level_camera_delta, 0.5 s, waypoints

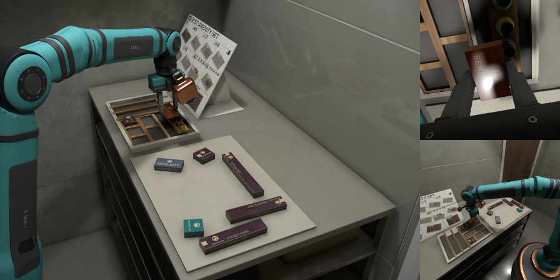R -135 645 1227, 1 100 0, 88 0 48, 40. Camera 744, 0 53 85, 100 -1 0

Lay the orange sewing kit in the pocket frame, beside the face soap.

R421538547500506500497
